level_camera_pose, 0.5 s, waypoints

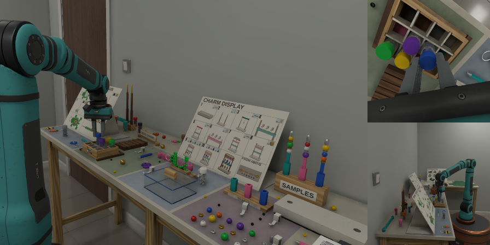R -362 350 1168, 0 100 0, -100 0 1, 24. Base. Camera 1233, 1 23 97, 100 -5 0
R409588542500600500400500501024 B500500500

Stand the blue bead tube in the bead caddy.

R409592542500600500400500501000
